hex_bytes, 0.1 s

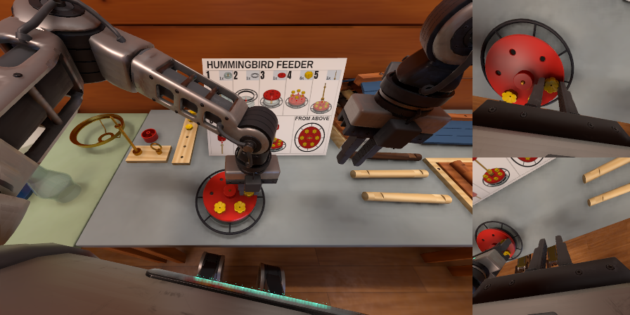R 228 248 195, 0 100 -1, 98 0 -17, 19. L 33 382 193, 0 100 0, 100 0 2, 27. Base. Head 10 52. Camera 445, 0 78 62, 100 0 0

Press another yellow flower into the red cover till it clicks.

800800800800800800D3F8008008007FD80080EA54800800800800800
